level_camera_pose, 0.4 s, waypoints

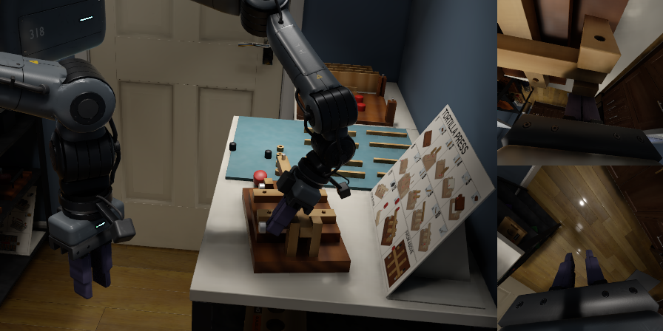R -194 556 713, 0 100 0, -58 0 -81, 24. L 89 664 1060, -48 88 -5, 9 0 -100, 7. Base. Camera 759, 2 45 89, 100 -5 0
R451639428500600500442500419024 L522666515452588495509500400007 B500500500

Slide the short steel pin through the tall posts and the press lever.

R452639428 L523665515453588495510500400017
